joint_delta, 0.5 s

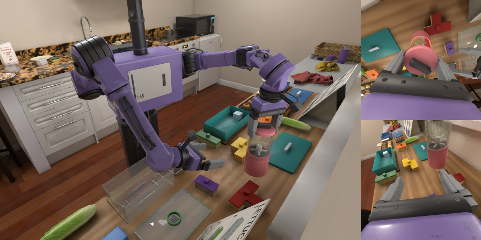R joints 129 2 14 100 99 -65 51, 506 22 165, 5 93 -37, 100 -6 0, 94. L joints 103 32 87 74 -39 -120 -114, 589 172 251, -1 -1 -100, -29 -96 1, 76. Torso joints 722. Base. Camera 919 -370 652, -72 47 -52, 56 83 -3

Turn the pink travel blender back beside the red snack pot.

R502502500502499499501500 L487390430216495548722487
